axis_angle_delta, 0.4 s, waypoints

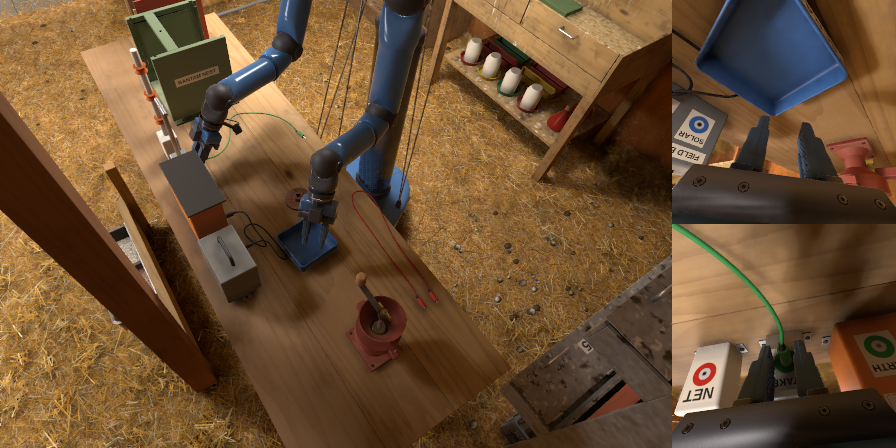R 609 -21 60, 50 1 -87, -2 100 0, 26. L 459 439 94, 36 34 -87, -69 72 0, 36. Base. Camera 762 962 1102, -32 -45 -84, -85 53 4

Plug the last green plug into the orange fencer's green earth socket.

right position: -5.3 0.1 4.4; rotation: 0.01 -0.01 1.00 7.6; gripper: 3.6
left position: -0.1 0.0 0.0
base: 0.0 0.0 0.0
